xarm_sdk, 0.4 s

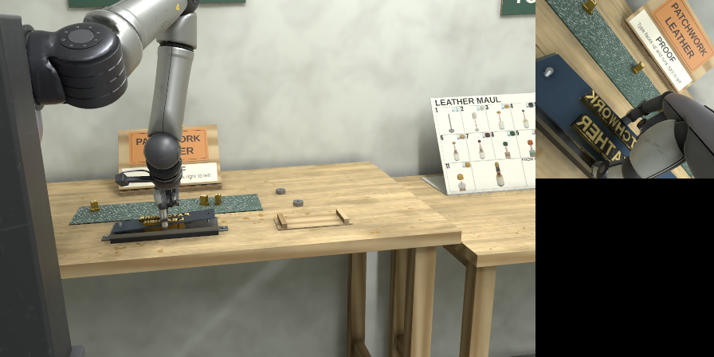R 368 -229 34, 3 0 -100, 100 0 3, 34, tips 14 7 105, 13 70 106, 6 37 53, -9 37 47. Base. Camera -750 -312 435, 95 -12 -28, -14 -99 -3
arm.set_servo_cartesian([368.0, -229.2, 34.3, 178.5, -0.1, 90.3])
arm.set_gripper_position(360)
arm.move_thumb(13.6, 6.8, 104.5)
arm.move_index(13.3, 69.7, 105.6)
arm.move_middle(5.5, 37.4, 52.8)
arm.move_ring(-9.1, 36.5, 47.2)
base.move(0.0, 0.0, 0.0)

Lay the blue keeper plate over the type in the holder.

arm.set_servo_cartesian([368.1, -229.5, 30.9, 178.4, -0.1, 90.2])
arm.set_gripper_position(203)
arm.move_thumb(14.7, 24.7, 102.5)
arm.move_index(14.6, 51.3, 102.8)
arm.move_middle(5.5, 37.4, 52.7)
arm.move_ring(-9.1, 36.6, 47.2)
